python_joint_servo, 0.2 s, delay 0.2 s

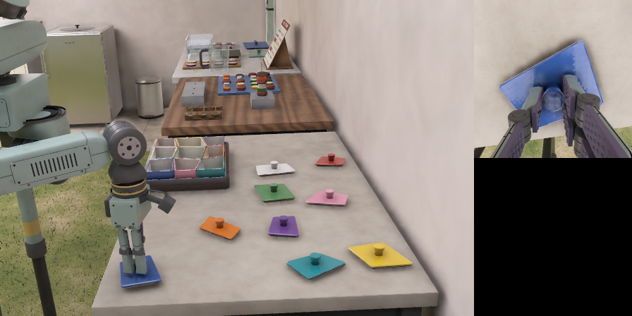R joints 110 99 -74 135 -72 94 34, 471 -211 858, 0 0 -100, -13 -99 0, 20. Torso joints 582. Base. Camera 712 -1125 1409, -4 94 -35, 100 3 -4
arm.servo_j([1.919, 1.733, -1.300, 2.358, -1.262, 1.646, 0.599])
arm.gripper.move(0.020)
torso.move(0.582)
base.move(0.000, 0.000, 0.000)

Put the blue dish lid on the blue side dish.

arm.servo_j([1.874, 1.827, -1.139, 2.347, -1.084, 1.685, 0.699])
arm.gripper.move(0.000)
